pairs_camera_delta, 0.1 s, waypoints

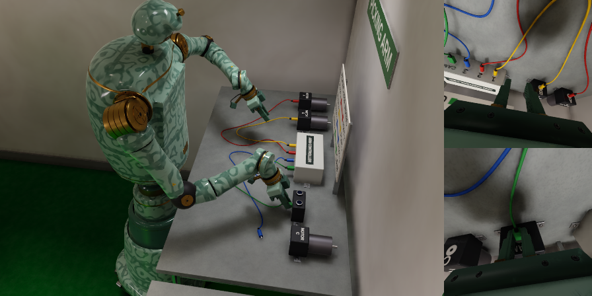R 236 200 1500, 48 75 47, 17 -60 78, 14. L 190 -138 1784, 57 66 48, 4 -61 79, 30. Base. Camera 1932, -1 -79 -62

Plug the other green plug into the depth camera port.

R: position x=-2 y=-1 z=+0 rotation rx=+0.6 ry=+0.3 rz=-0.5 grip=+13 | L: position x=-1 y=+0 z=+0 rotation rx=-0.4 ry=-0.3 rz=+0.5 | base forward=-1 left=+0 turn_left=+0.0
